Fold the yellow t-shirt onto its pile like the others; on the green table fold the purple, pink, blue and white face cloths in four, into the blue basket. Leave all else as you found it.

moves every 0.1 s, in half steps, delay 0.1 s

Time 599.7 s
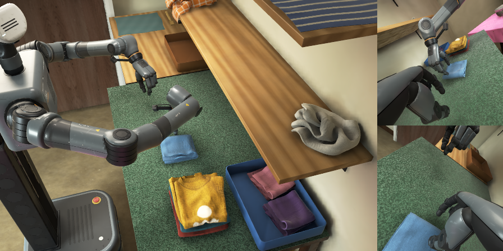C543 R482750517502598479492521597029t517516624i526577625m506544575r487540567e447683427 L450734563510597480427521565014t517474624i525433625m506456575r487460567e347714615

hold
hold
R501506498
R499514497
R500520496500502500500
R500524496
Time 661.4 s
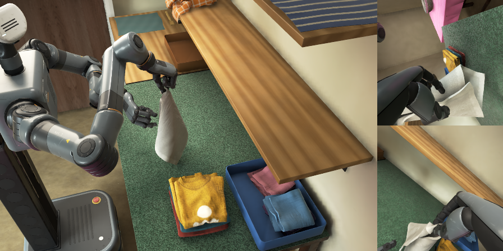C543 R477683495500600500596500528000t516537624i524552625m506545563r486543556e436667404 L464721500590542510489500599015t517475624i525432625m506456575r487460567e382724595

L526504504
L526504506
L521504506
L516506504
L507504503
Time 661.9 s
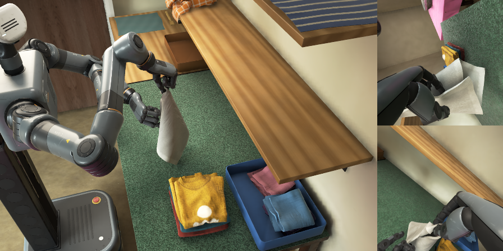C543 R477683495500600500596500528000t516537624i524552625m506545563r486543556e436667404 L471722501590542510489500599015t517475624i525432625m506456575r487460567e384722594

hold
hold
L500500500
hold
hold
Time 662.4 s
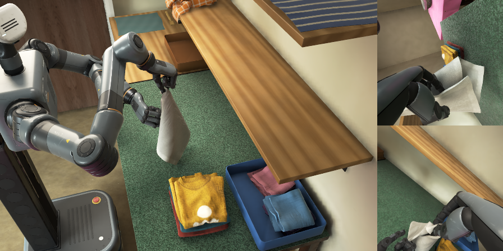C543 R477683495500600500596500528000t516537624i524552625m506545563r486543556e436667404 L472722502590542510489500599015t517475624i525432625m506456575r487460567e384722594

hold
hold
hold
hold
hold
hold
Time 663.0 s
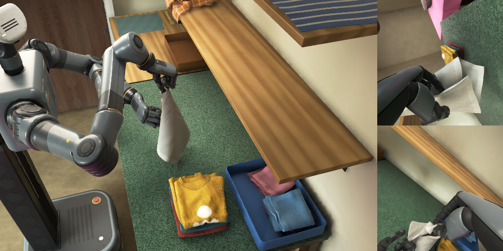C543 R477683495500600500596500528000t516537624i524552625m506545563r486543556e436667404 L472722502590542510489500599015t517475624i525432625m506456575r487460567e384722594

hold
L501506503
L502516505
L502524505
L502528505
L501530503
L500530500
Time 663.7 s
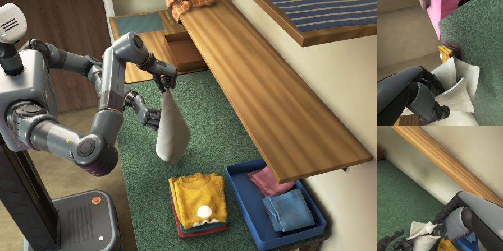C543 R477683495500600500596500528000t516537624i524552625m506545563r486543556e436667404 L472727503590542510489500599015t517475624i525432625m506456575r487460567e382724595

L500530500
L498530499
L498526499
L497518497
L499510497
